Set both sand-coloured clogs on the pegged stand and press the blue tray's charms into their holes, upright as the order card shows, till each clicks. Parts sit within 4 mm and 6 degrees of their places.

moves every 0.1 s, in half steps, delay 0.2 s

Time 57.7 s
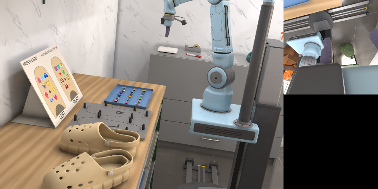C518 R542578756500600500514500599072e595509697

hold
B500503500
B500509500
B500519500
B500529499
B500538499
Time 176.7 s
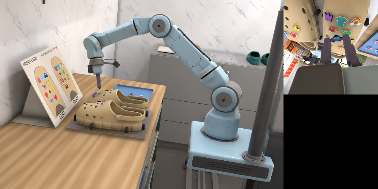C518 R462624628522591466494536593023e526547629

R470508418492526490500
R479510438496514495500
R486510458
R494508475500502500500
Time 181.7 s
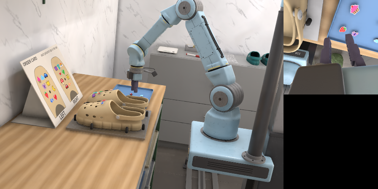C518 R506637660503600496461505592028e553526633

R506536509
hold
hold
hold
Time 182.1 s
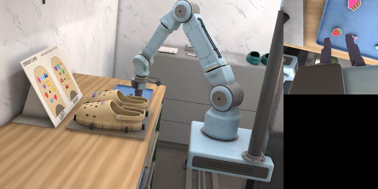C518 R511648665500600499457501590028e551530640

R499514497
R501528498503500499500
R501530498
R500522500500500500500
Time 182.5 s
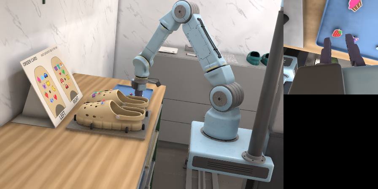C518 R511650664500600499457500590028e551531640

hold
R499504502500500500472
hold
hold
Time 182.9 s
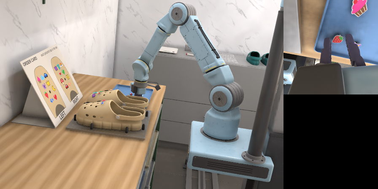C518 R511653664500600500457500590028e548533641

hold
R500500500
hold
R500498500
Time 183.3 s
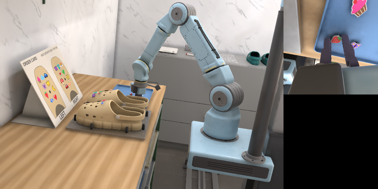C518 R511653664500600500457500590021e548533641

R500484500
R500466500
R497440493501498498500
R490418482503494495500
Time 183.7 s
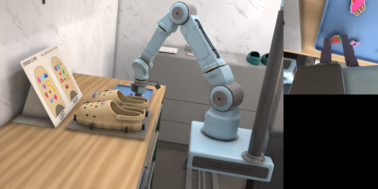C518 R510651664500600500457500590021e549532641

R477408458505486491500
R467412435507478485500
R457426417509474482500
R450442409511474481500
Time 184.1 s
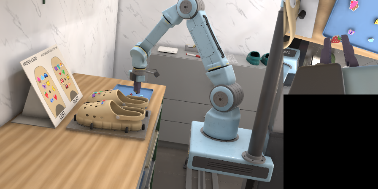C518 R507634658504600503450499587021e554524631

R446456401511474481500
R444464396511472481500
R444474393510472480500
R443482395509472482500
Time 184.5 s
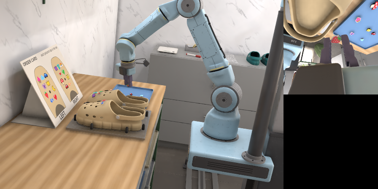C518 R496621638517598513434501575021e552521617

R439490392510472483500
R442498392510474483500
R442508392511474481500
R442516396510474483500
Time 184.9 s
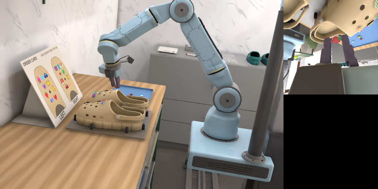C518 R485618618525594524421505562021e542526606

R446520404509476485500
R453520415507480488500
R463518430504488493500
R471518447502494497500
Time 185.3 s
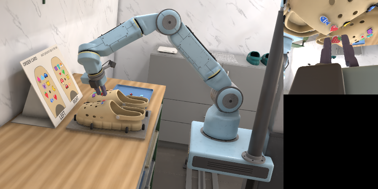C518 R471621594531587537411513545021e528538592

R484516469501498498500
R493514481
R497506493
hold
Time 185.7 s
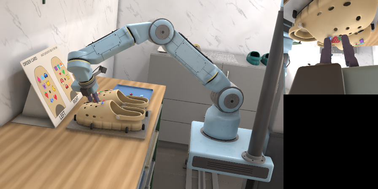C518 R466625584532586540410514541021e521546584

hold
hold
R506516509503498499500
R511528516505496499500
R510530518
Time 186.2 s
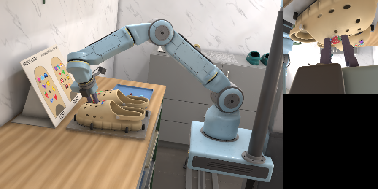C518 R466625583532586540410514541021e521547584

R507522511
R506518509
R506518509
R506518509
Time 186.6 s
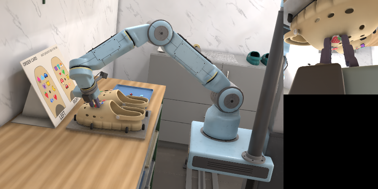C518 R468631586532585542409514540021e520548585

hold
R502506501
R499496497
R498494496
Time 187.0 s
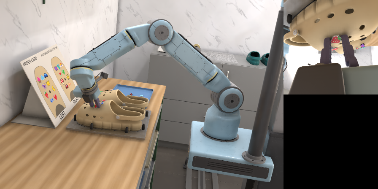C518 R468631586531585543409513540021e521547585

hold
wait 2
R502500501
R503502502
hold
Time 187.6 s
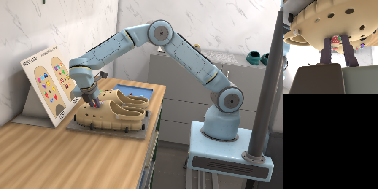C518 R468630586532585542409514540021e520548585

R502500501500498500510
R500500500500500500505
hold
hold
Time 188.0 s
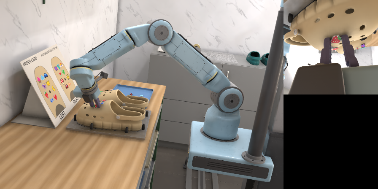C518 R468631586531585542409514540024e521547585

R498498499
R497488493
R498476492
R507464516
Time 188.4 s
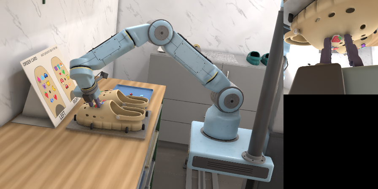C518 R468630586532585542409514540026e521547585

R518456551496500502500
R529454583491502506500
R536456599488504512500
R537462605485506512500
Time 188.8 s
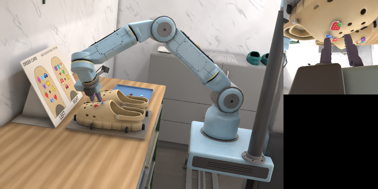C518 R470623590531586541409514540026e524542587

R538466607483506513500
R539480613483506513500
R540496611484506514500
R540514611484506514500
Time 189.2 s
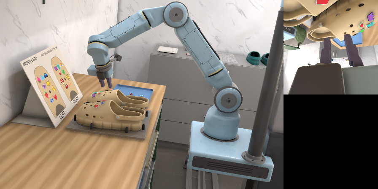C518 R478615612524592531410510542026e537529602

R538526610484506514500
R536540606484506514500
R534552601484504514500
R534564598484504514500
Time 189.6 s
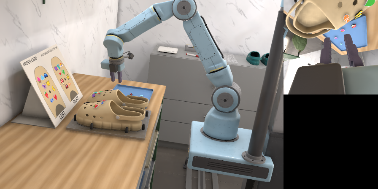C518 R486617636516597519411506545026e547524615

R533570593484506514500
R527578582485506512500
R524584571487504511500
R517576548491502506500
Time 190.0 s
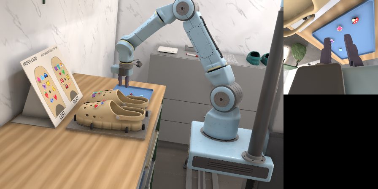C518 R494630657506600507412502548026e549527631

R509560524
R502532508501500503500
R501510503
hold
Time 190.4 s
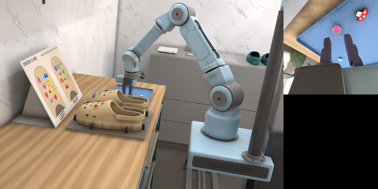C518 R498646668501600500413501550026e547535644

hold
R499514497
R499528497
R498530499498502499500
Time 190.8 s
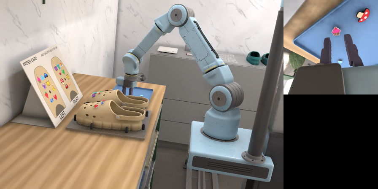C518 R498648669500600500413500550026e547536645

R500520500
R500512500500500500500
R497504501500500500474
hold
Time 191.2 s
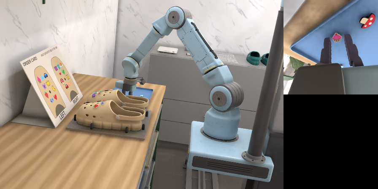C518 R498653668500600499414501551026e545539646

hold
hold
hold
hold
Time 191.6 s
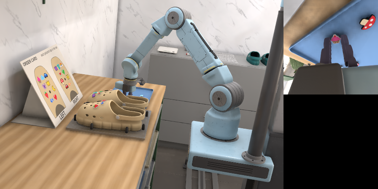C518 R497653668500600499414501551020e544539647

R500498500
R500484500
R499466497
R492442486503504499500
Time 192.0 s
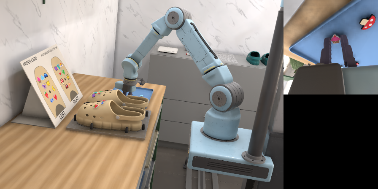C518 R497653668500600499414501551019e544539646

R483422471507508500500
R470414446515518498500
R459418426521530496500
R450426413524536496500
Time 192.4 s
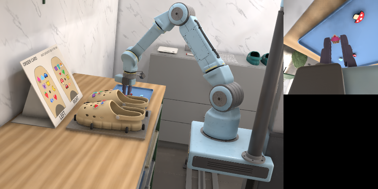C518 R495642665500600502415499553019e548533640

R449432408525536497500
R447444402525536497500
R445452398525538497500
R443466397526538495500
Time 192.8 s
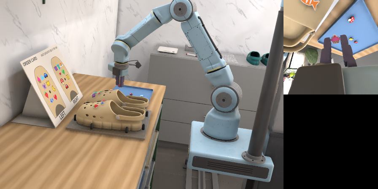C518 R486625648505598518431491572019e545526618

R440478391526538495500
R441496389526538495500
R441510389526538495500
R443526390526538495500
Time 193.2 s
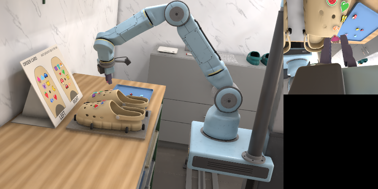C518 R475617629514594532450479584019e537530600

R444538396525536497500
R449542403521532496500
R455542416516526496500
R465538431511518497500
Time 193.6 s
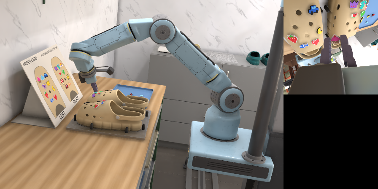C518 R461621602529584545477460589019e522547581

R474534447505508499500
R484526469503504499500
R492520483
hold
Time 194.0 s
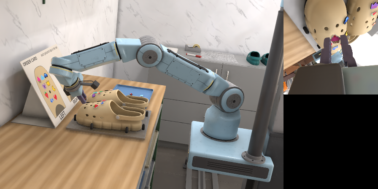C518 R453628587537579548489452587019e512566572

hold
hold
hold
R503514507498502499500
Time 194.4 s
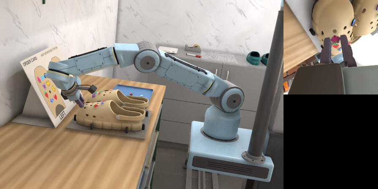C518 R452631584538579548489452587019e511569570

R508524514497502498500
R509526515
R509520512
R508518510
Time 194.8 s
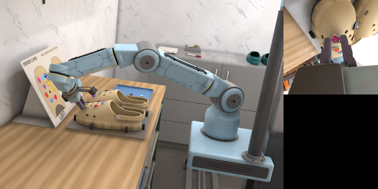C518 R453634586539579547490453588019e511569571

R508516510500502500500
R508518510
R505514508
R501506503
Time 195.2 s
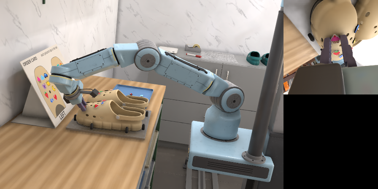C518 R454636587538579547490453588019e511568572

R498496496
R496494495
hold
hold
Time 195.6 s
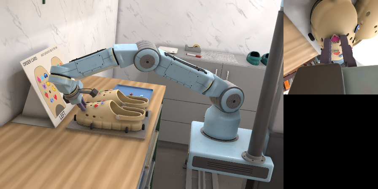C518 R454635587539579546490453588019e511569572

hold
R499498497500498500500
hold
R499498497500500500510
R500498500500500500505
R500498500
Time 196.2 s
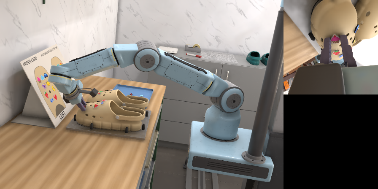C518 R454635587539580546490454588019e511569572

hold
R498498499
R495490492
R493478489
